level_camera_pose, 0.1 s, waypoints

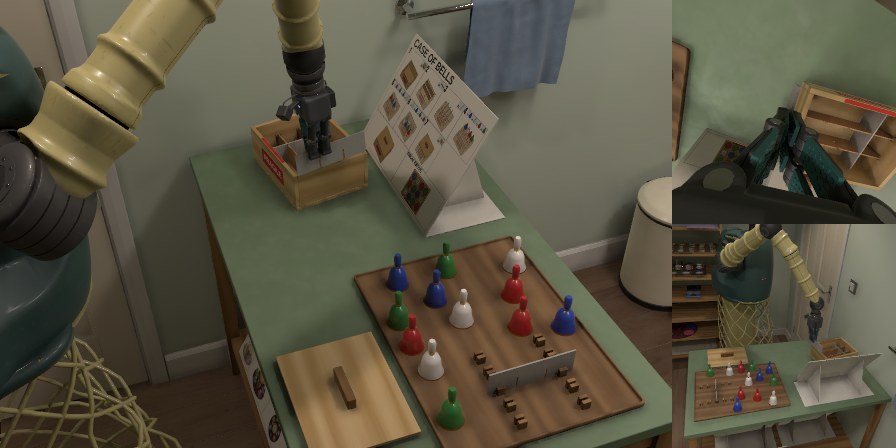R -76 952 1459, 7 100 3, -44 0 90, 2. Base. Camera 1125, -2 62 78, 100 4 0
R481738615507600503456500590002 B500500500

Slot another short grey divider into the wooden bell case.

R466739636508600504454500589000
